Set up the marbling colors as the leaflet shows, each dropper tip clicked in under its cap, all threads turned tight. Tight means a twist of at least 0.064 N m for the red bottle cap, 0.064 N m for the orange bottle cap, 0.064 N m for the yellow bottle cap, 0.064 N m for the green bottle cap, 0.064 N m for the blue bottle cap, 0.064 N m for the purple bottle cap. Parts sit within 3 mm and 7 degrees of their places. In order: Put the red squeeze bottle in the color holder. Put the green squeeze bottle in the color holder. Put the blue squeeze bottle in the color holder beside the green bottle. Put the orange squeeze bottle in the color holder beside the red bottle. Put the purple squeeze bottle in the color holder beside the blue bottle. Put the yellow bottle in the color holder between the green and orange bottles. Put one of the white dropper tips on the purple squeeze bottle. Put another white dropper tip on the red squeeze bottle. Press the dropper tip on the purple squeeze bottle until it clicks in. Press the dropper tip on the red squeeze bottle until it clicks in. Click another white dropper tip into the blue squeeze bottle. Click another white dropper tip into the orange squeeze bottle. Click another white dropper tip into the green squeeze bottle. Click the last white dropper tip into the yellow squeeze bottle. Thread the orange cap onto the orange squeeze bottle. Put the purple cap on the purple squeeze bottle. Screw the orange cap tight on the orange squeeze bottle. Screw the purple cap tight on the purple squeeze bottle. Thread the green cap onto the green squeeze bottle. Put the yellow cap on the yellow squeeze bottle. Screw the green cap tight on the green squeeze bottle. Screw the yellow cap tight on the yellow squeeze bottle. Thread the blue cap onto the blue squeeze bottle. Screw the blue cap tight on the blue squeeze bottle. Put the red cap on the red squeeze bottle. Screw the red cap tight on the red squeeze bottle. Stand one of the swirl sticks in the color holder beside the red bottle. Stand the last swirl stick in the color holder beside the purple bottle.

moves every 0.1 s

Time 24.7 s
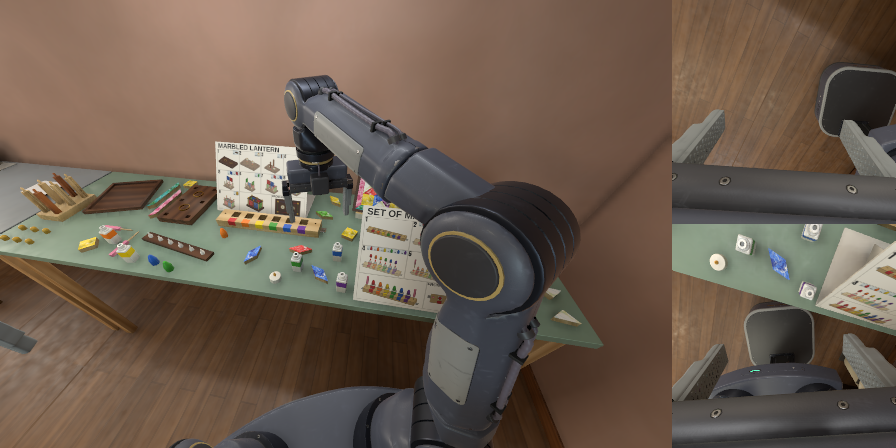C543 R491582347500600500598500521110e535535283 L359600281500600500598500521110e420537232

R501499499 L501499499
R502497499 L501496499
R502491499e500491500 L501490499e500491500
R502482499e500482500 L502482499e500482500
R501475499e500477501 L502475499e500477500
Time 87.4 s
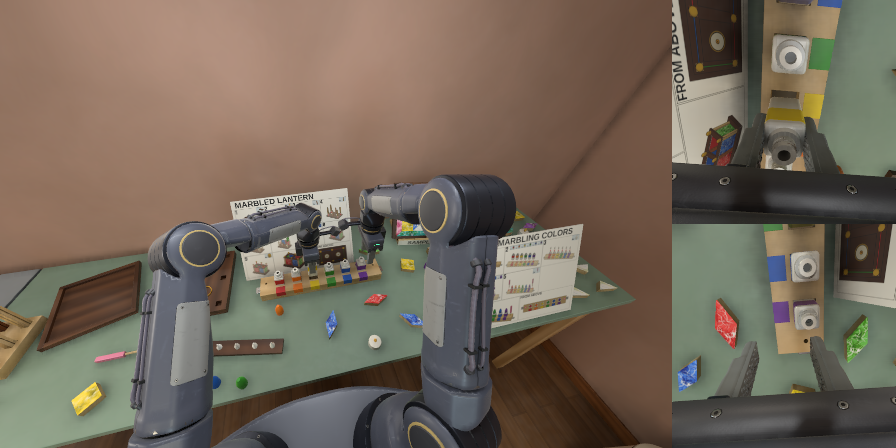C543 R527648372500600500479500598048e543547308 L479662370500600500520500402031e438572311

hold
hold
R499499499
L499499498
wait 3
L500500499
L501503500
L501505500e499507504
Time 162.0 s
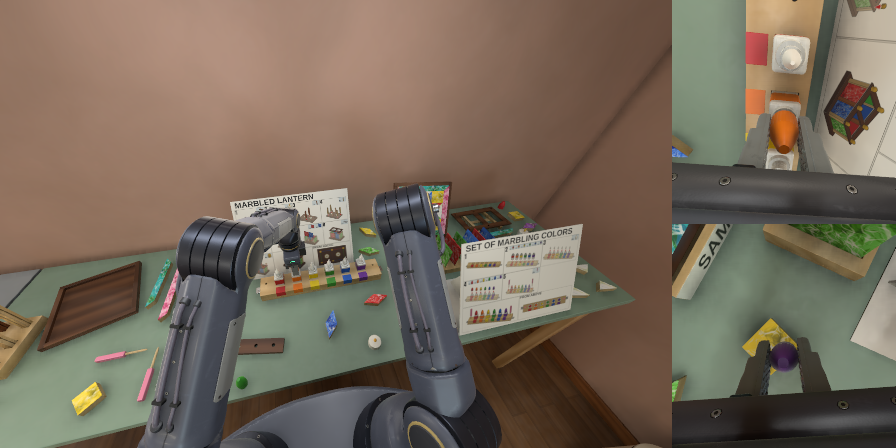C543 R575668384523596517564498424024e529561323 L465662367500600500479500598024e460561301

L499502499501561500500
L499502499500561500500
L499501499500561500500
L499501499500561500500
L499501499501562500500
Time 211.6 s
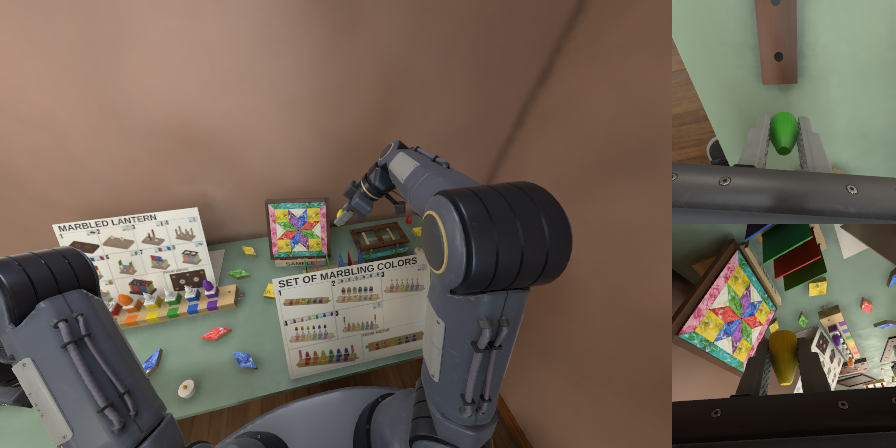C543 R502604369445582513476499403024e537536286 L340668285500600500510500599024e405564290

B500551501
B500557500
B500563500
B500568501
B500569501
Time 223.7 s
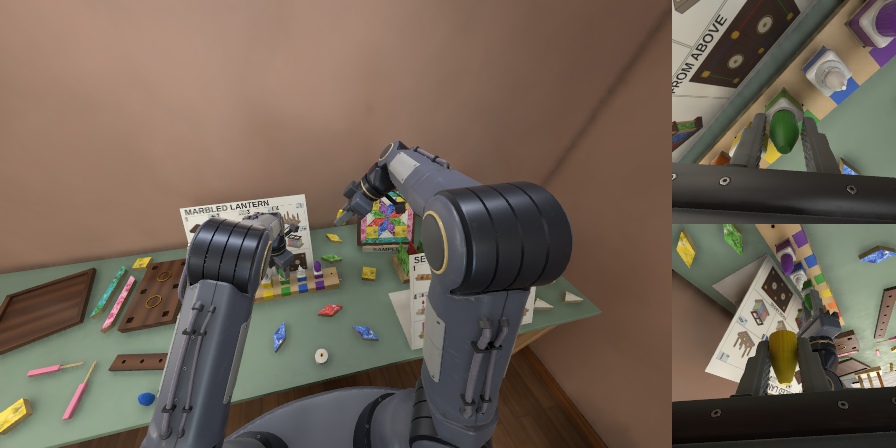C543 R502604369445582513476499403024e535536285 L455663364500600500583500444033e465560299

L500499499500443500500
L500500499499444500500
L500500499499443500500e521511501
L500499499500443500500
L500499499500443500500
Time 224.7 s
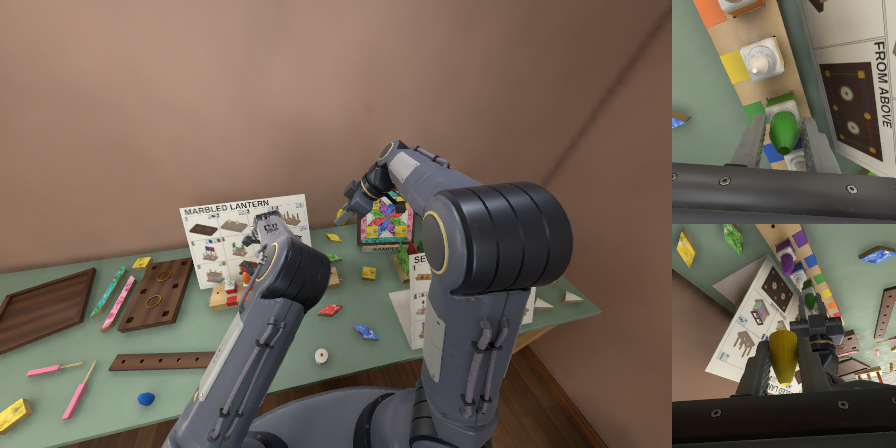C543 R502604369445582513476499403024e535536285 L455662364500600500510500599033e484570299

L500500499500443500500
L500500499500444500500e513515502
L499499499500444500500
L499499498500443500500
L499500499500443500500e511516502
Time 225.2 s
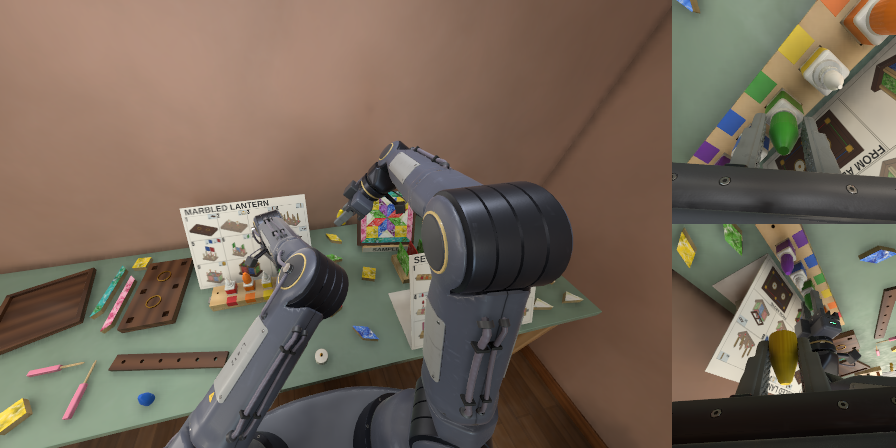C543 R502604369445582513476499403024e535536285 L455662364500600500420500560033e491577299

L500500499500443500500
L500499499500448500488
L500499499500465500500
hold
hold
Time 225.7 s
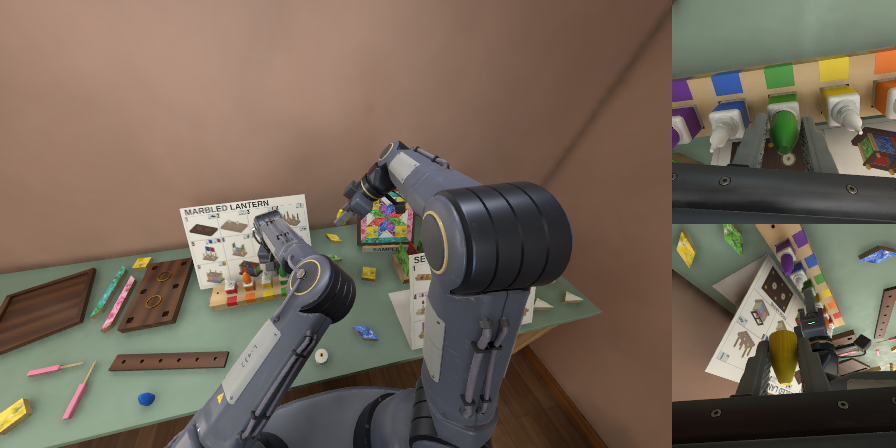C543 R502605369445582513476499403024e534536285 L455662364500600500400500503024e494582300

hold
L499500499500500500495
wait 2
L500500499500525500500e498498500
L500500499500549500500
L499500499500560500500e491489500
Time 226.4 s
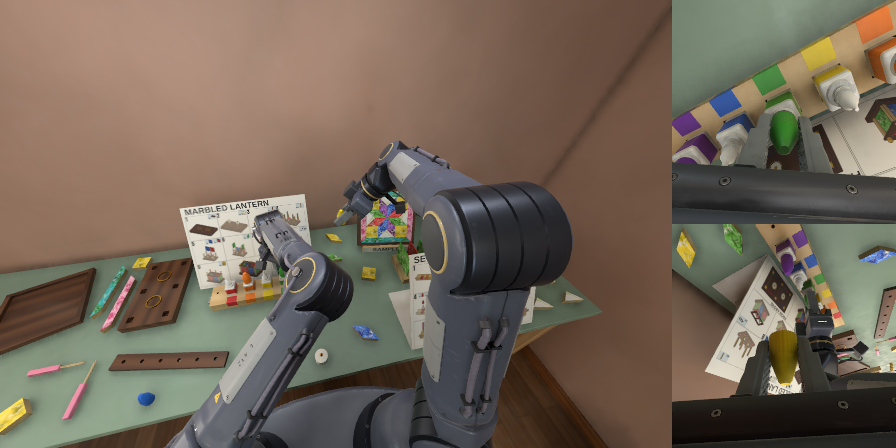C543 R502604369445582513476499403024e534536285 L455662364499600500407499536024e493580300

L499500499500560499500
L499500499500561499500
L500500499501562500500e487486500
L500500499501561500500
L500500499500560500500
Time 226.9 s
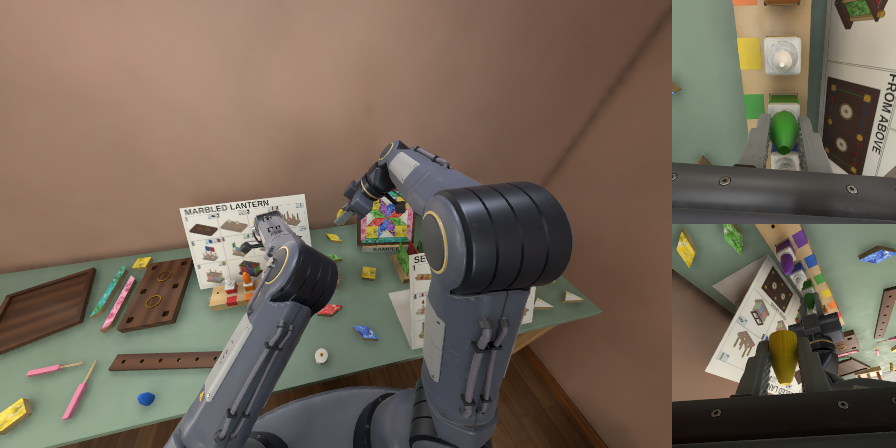C543 R502604369445582513476499403024e534536285 L455662364499600500501500600024e487573299

L499500499500559500500e484488501
L499500499500560499500
L499500498500561499500e483488501
L500500499500561500500
L500500499500561500500
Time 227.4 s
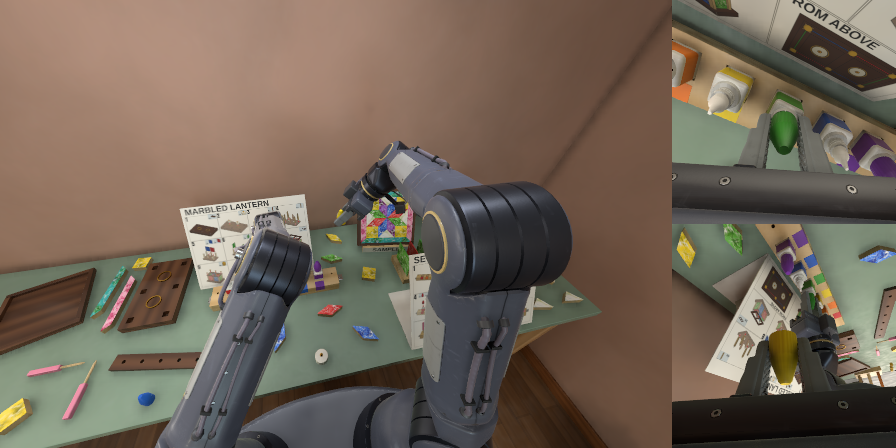C543 R502605369445582513476499403024e534536285 L455663364500600500589500545024e478566299

L499500499500560500500
L499500499500561500500e480492501
L499500498500560500500
L499499499500560500500
L499500499500560500500e479494502
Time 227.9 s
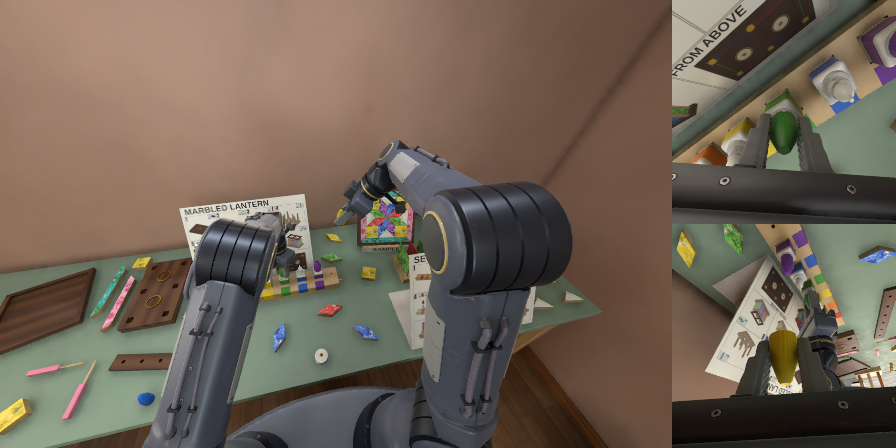C543 R502604369445582513476499403024e535536285 L455663364500600500580500440024e466561299

L499500499500560500500
L500499498500559500500
L500499498500559500500e480497501
L499499499500560500500
L499500499500561500500
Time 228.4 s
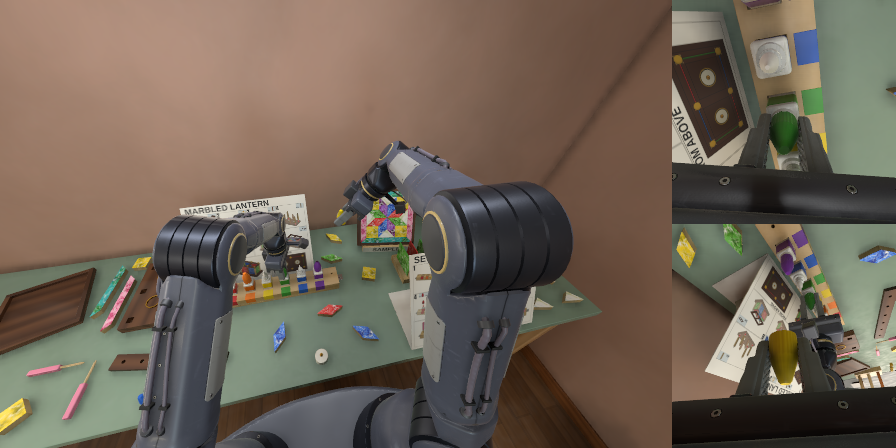C543 R502604369445582513476499403024e535536285 L455663364500600500494500400024e455558300

L499499499500557500500
L499499499501544500500e487501501
L499499499501529500500
L500499499500520500500
L500499499500519500500
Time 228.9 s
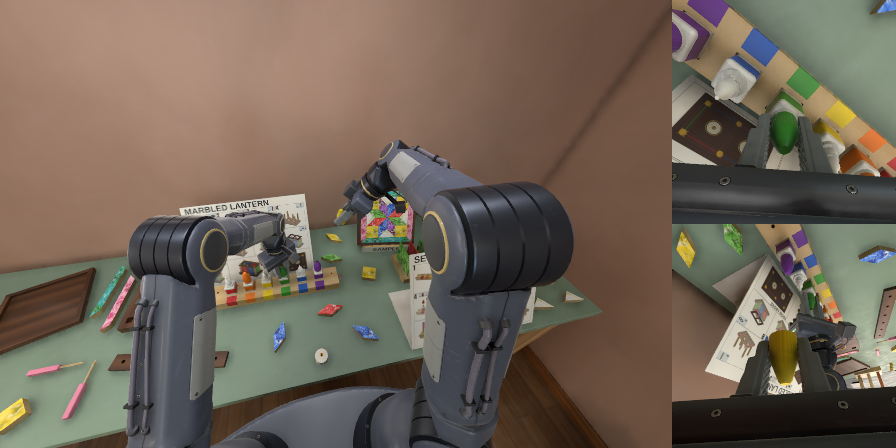C543 R502604369445582513476499403024e535536285 L455663364500600500427500431024e448558300

L500500499500519500500
L499500499500519500500
L499500499500519501500
L499500499500518500500
L499500499500514500500
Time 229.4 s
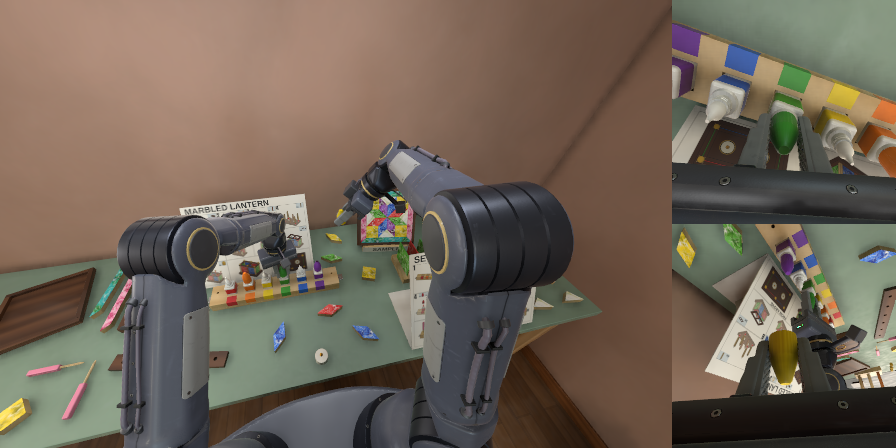C543 R502604369445582513476499403024e535536285 L455663364500600500409500459024e444559301

L499499499500510500500
L499499499501507501500
L500499499500499500500
hold
hold
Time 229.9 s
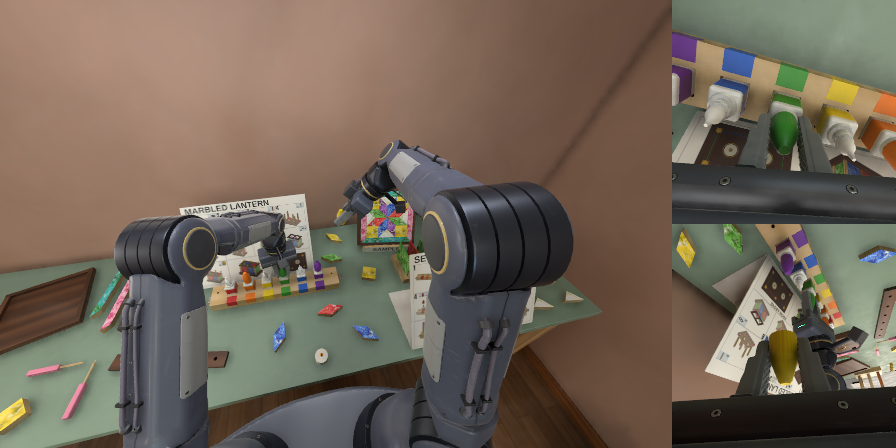C543 R502604369445582513476499403024e535536285 L455663364500600499407500463024e443559301

hold
hold
L500499499500500500516
hold
hold
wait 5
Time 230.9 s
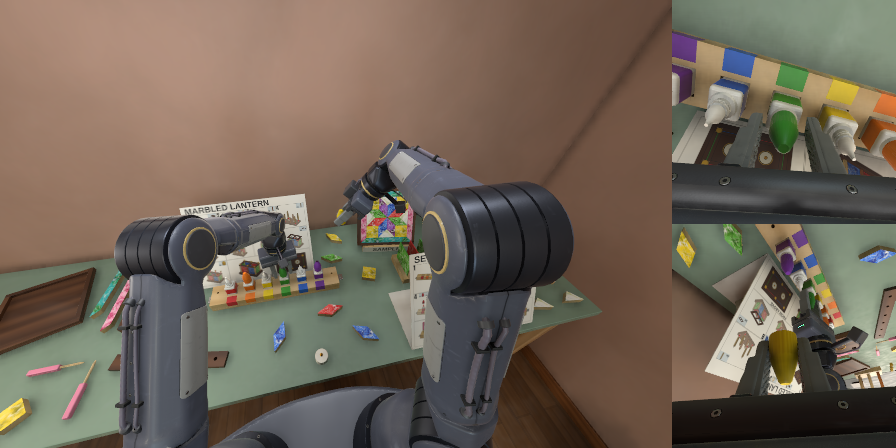C543 R502604369445582513476499403024e535536285 L455663364500600499407500463040e443559301

L500487499
L500475498500498500500
L500468495500492500500
L499469490500485500500
L499471486500476500500
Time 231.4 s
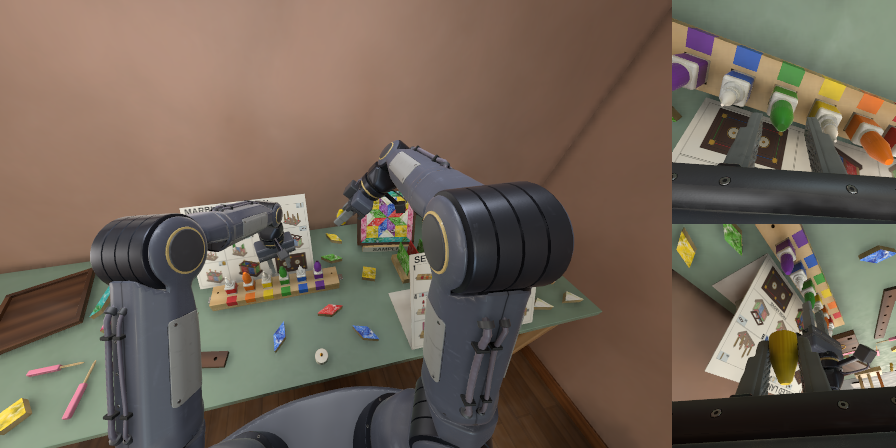C543 R502604369445582513476499403024e535536285 L455653363501600500410500456040e443553295

L498475482500469500500
L494481477500464500500e507483478
R498500498 L487485473499462500500
R487504496500498500500 L479492469499461501500
R473509493500496500500 L473498466500461501500
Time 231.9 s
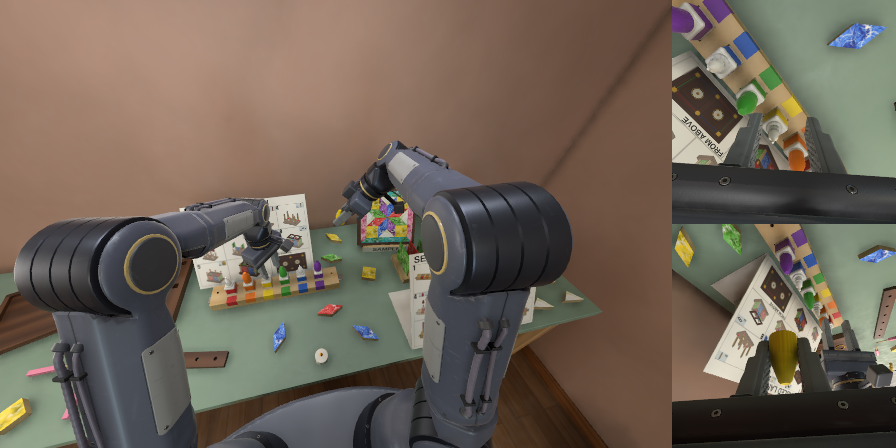C543 R501604369445582513477499403024e534536285 L451642352501600500451500413040e444544283

R458516489500493501500 L468503463500462500500
R448521486500489501500 L465505461499462500500e493489477
R443526485500487502500 L462508461499461500500e493491479
R443530487501488502500 L460510460500461500500e491492480
R445535490501490503500 L459511459500462500500
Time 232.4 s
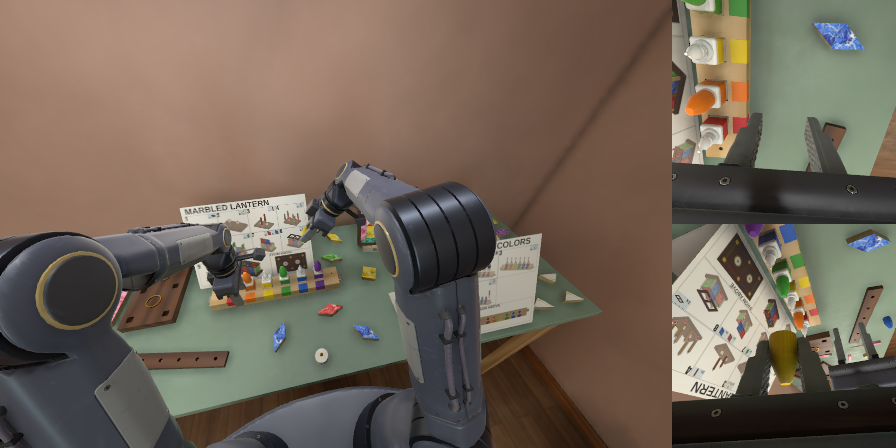C543 R474617363442581502496499400024e522540290 L431646331501600500527500404040e439538270

R447540493501491502500 L458512457499461501500
R450544496500492502500e466525522 L457514458499461501500
R453545497500493502500e466528522 L459514459499462500500
R456545498501494503500e469530521 L460514459499462500500
R462541499501495502500 L461513460500462501500
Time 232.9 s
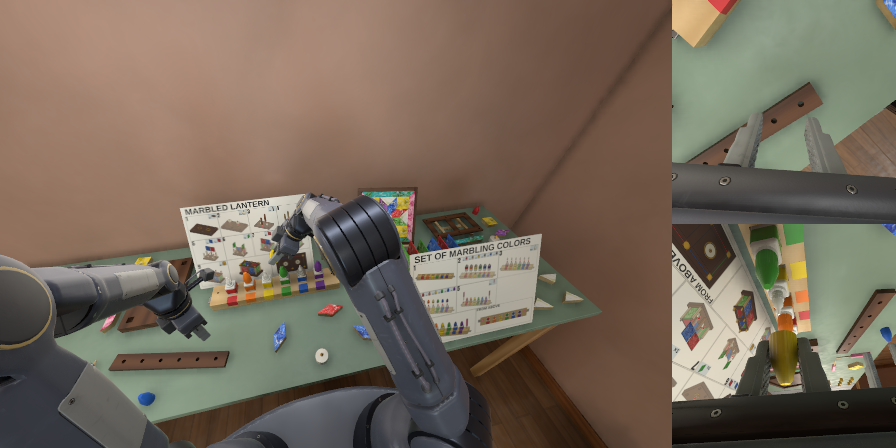C543 R448640361440579493510499401024e506553300 L409653310501600500583499444040e433536263

R471533500501496502500 L462514461500461501500
R480522500 L464514462499461500500e491504507
R490511500500499501500 L465514462499461500500e491505511
L467514463499463501500
L471513466500465501500
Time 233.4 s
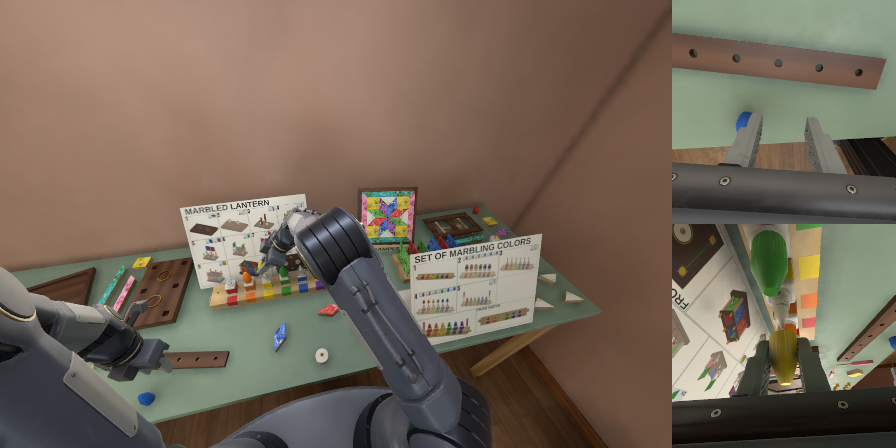C543 R438650361439578491514500401024e500561305 L389661290501600500599499512040e427538265

L475512470500468501500
L480510477500475501500
L486507484499482500500
L494502492500491500500
hold
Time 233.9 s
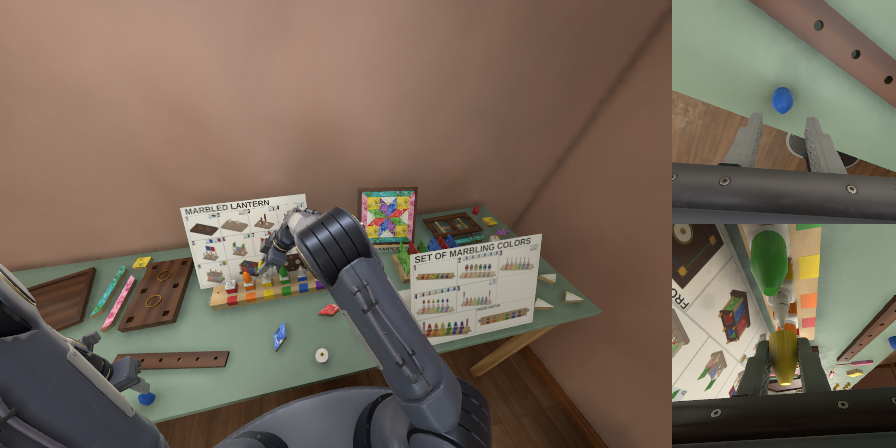C543 R439650361439578491514500401024e500561305 L380666279501600500587499550040e421541268

hold
hold
hold
hold
R501507499
R501514499
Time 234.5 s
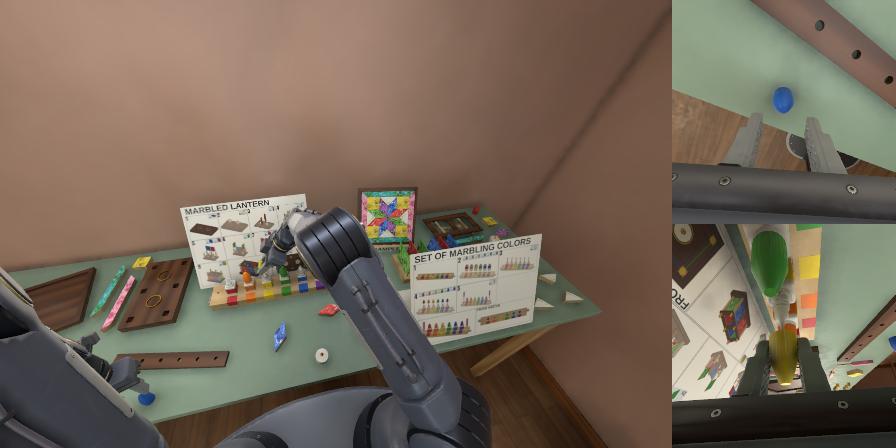C543 R438651361439578491514500401024e500562306 L380666279500600500587500550040e421541268

R501516499 L501500499
R501513500
R501510499
R501507499
R501504499
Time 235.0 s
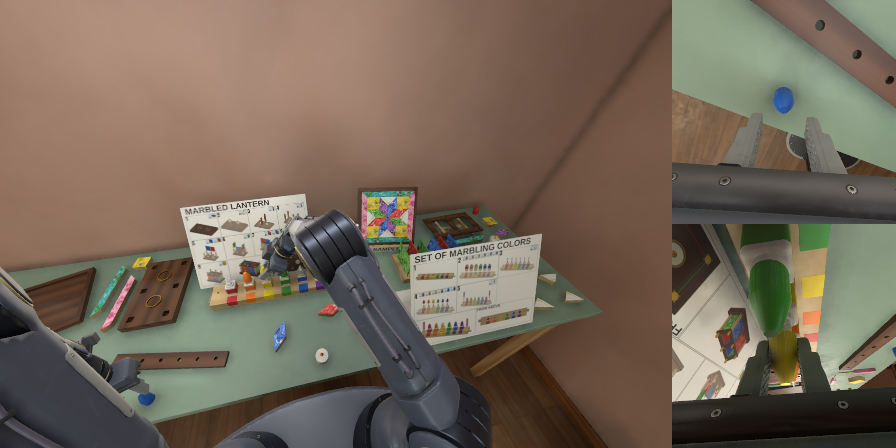C543 R438658361439578491514500401024e499565308 L380666279500600500587500550040e421541268

R501504499
R501504499
R502504500
hold
hold
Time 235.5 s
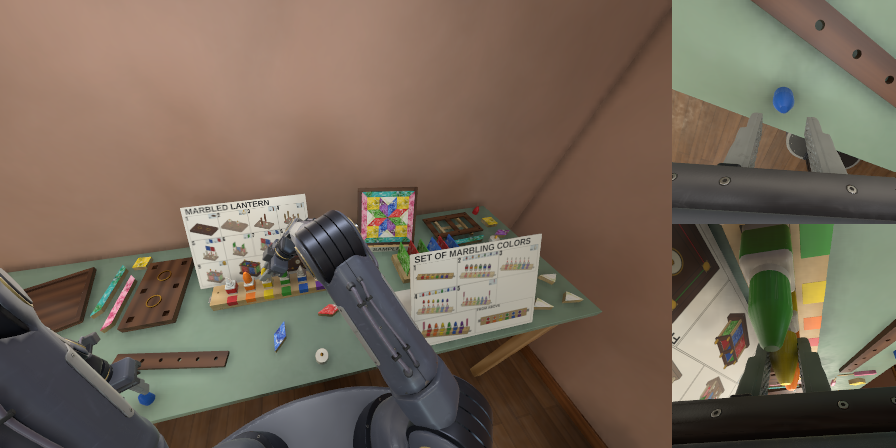C543 R438660361439578491514500401024e498566309 L380666279500600500587500550040e421541268

R501501499
hold
R501499499
hold
hold
hold
R501499500500500500514
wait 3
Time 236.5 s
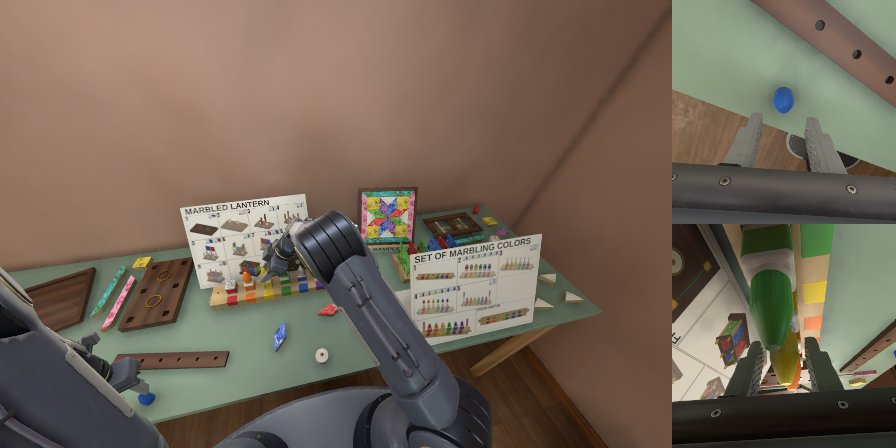C543 R438660361439579491514499401038e498566309 L380666279500600500587500550040e421541268

hold
R502501499502500490500
R504503499504500478500
R503503498505500471500
R504502499505500470500 L501499499
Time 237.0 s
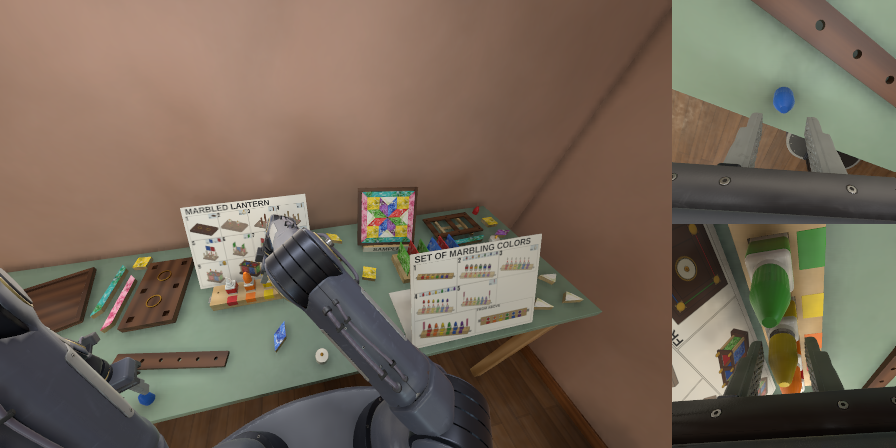C543 R439661361466594495514500401038e489569301 L380666279500600500587500550040e421541268

R504501500505500470500
R505500500505499471500
R504499499505482480500e482525494
R503499499503460492500
R502499500501448499500
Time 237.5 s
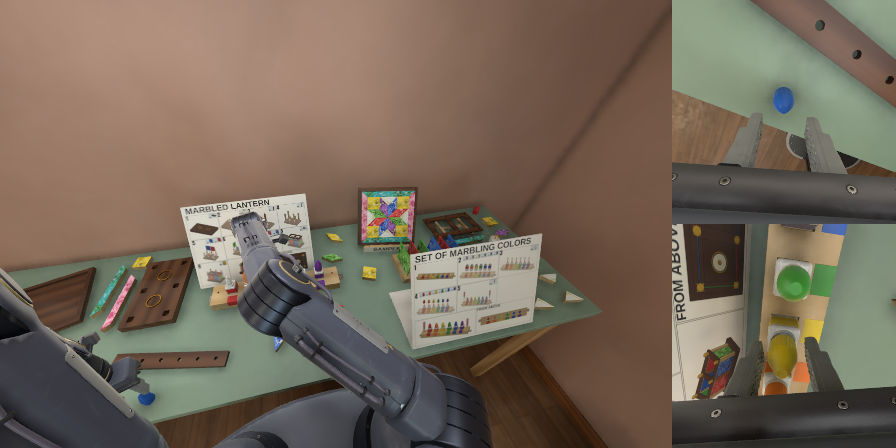C543 R441661361500600500549500413038e478579296 L380666279500600500587500550040e421541268

R502499500500445500500
R501499499500444500500
R500499499500444500500e506496507
R501499499500443500500
R501499499500443500500
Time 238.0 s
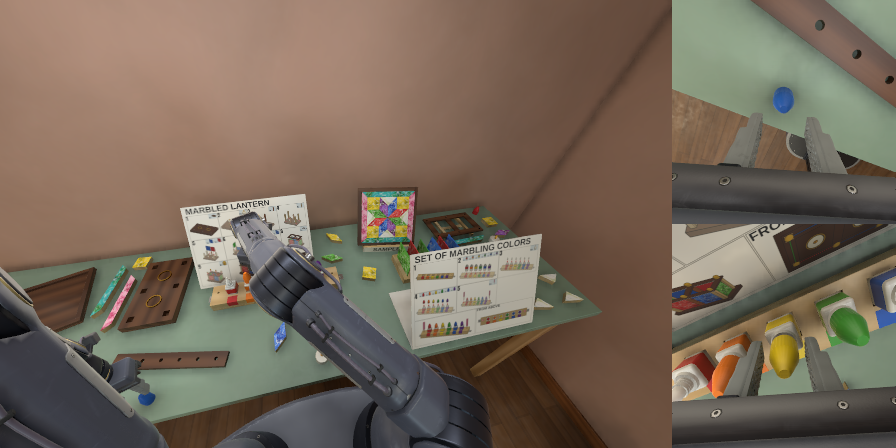C543 R441662361500600500599500486038e482576299 L380666279500600500587500550040e421541268

R501499499500444500500
R502500499500444500500
R501499499500444500500
R501499500500444500500e507499508
R501499499500445500500
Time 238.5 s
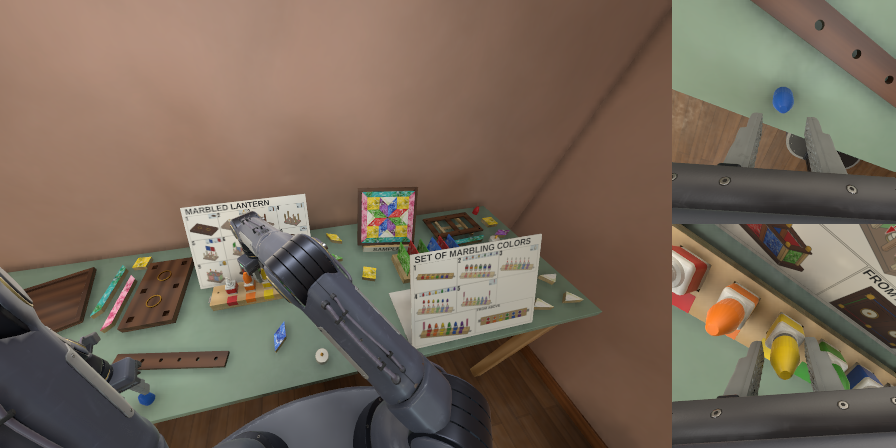C543 R441662361500600500556500583038e487574304 L380666279500600500587500550040e421541268

R501499499500445500500
R502499499500444500500
R502499500500445500500
R501499499500444500500
R501499499500443500500e507500508
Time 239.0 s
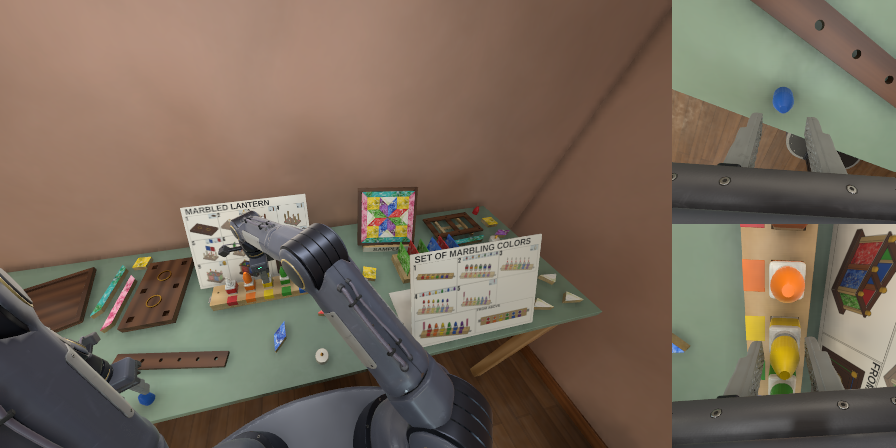C543 R441662361500600500458500591038e492573309 L380666279500600500587500550040e421541268

R501499499500444500500
R501500499500444500500
R501499500500443501500
R501499499500444501500
R501499499500443500500
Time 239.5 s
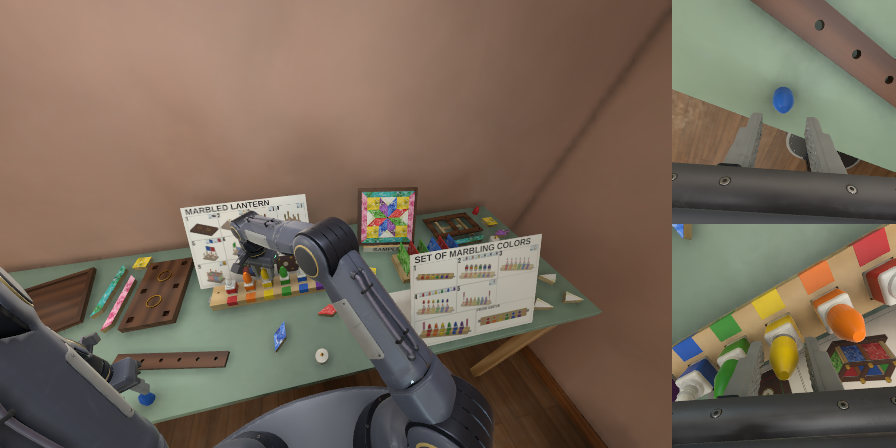C543 R441662361500600500401500511038e497573314 L380666279500600500587500550040e421541268

R501500499501445500500e506503507
R501499499500445500500
R502499499500445500483
R502499500500461500500
hold
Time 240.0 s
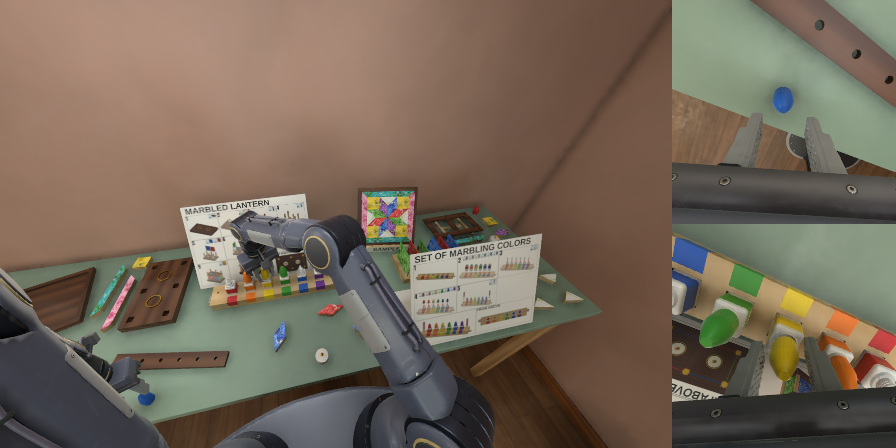C543 R441662361500600500424500435037e500574318 L380666279500600500587500550040e421541268

R501499499500497501500
R500499499500500501494
R501499499500500500500
hold
hold
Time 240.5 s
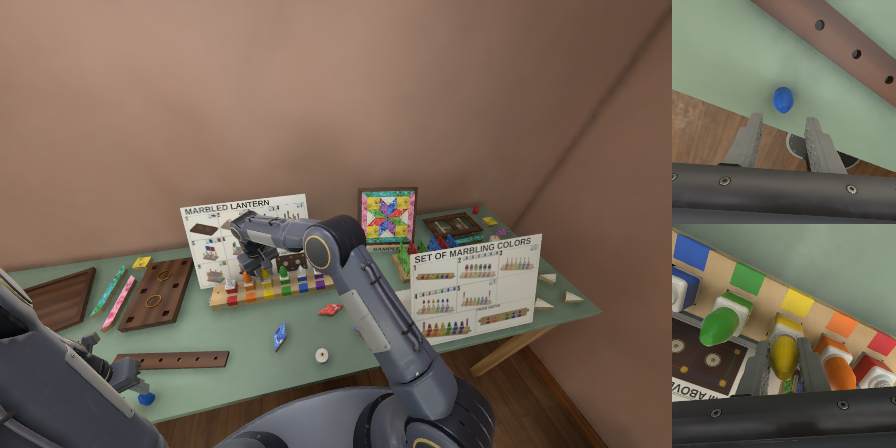C543 R441662361500600500426500433024e501574318 L380666279500600500587500550040e421541268

R501499499500525500500
R501499499500549501500
R501499499500560501500e489497489
R501499499500560500500
R500499498500561500500
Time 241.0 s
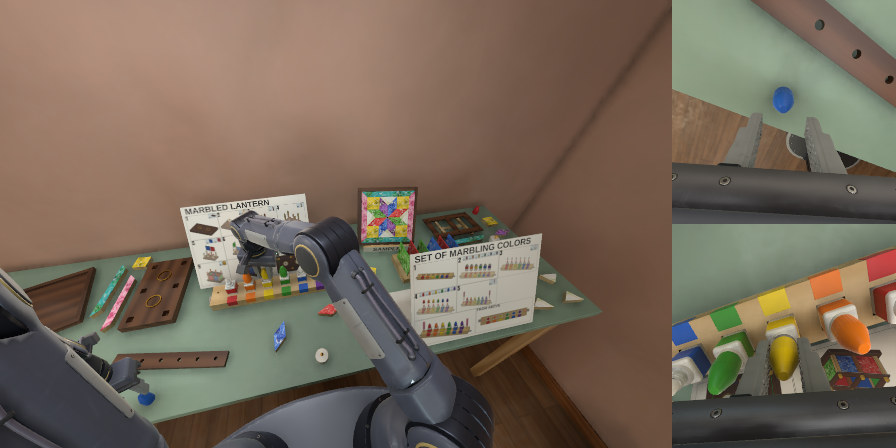C543 R441661361500600500401500515024e497573314 L380666279500600500587500550040e421541268

R500499499500561500500
R501500499500561500500
R501500499500561500500
R501500499500560500500
R501499499500561500500e488502488
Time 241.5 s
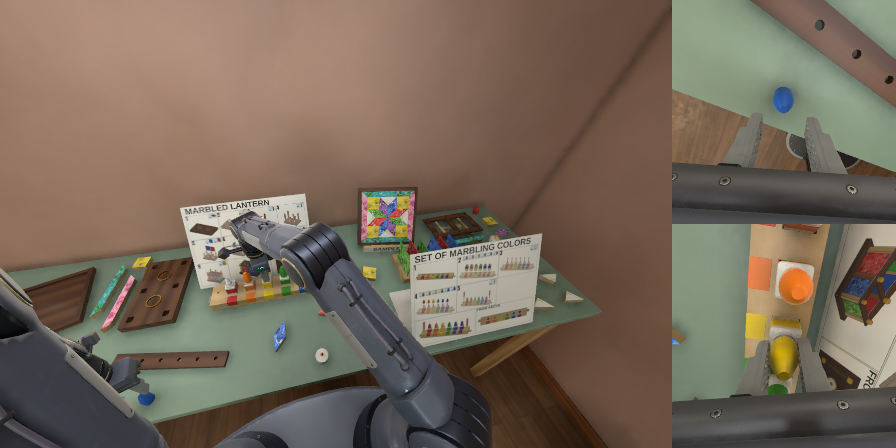C543 R441662361500600500459500591024e492573310 L380666279500600500587500550040e421541268

R501499499500561500500
R501499499500561500500
R501500499500559500500
R501500499500559501500
R501499499500560500500
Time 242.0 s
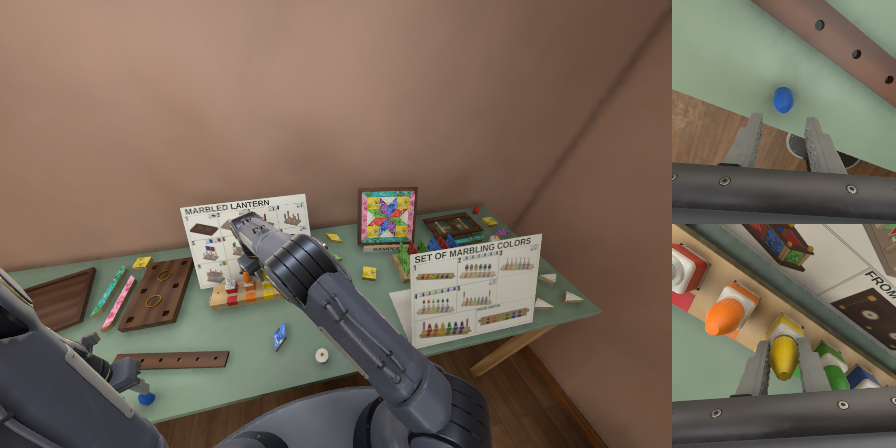C543 R441662361500600500570500571024e487574304 L380666279500600500587500550040e421541268

R501499499500562500500e488506489
R501499499500561500500
R501499499500560500500
R501500499500560501500
R501500499500560501500
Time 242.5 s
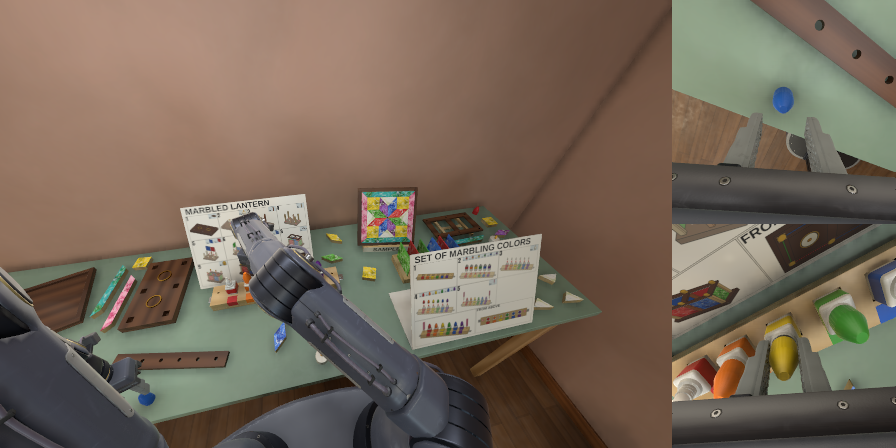C543 R441662361500600500595500469024e482577299 L380666279500600500587500550040e421541268

R501499499500561501500e490509491
R500499499500561500500
R500499499500561500500
R501499499500561500500
R501500499500561501500
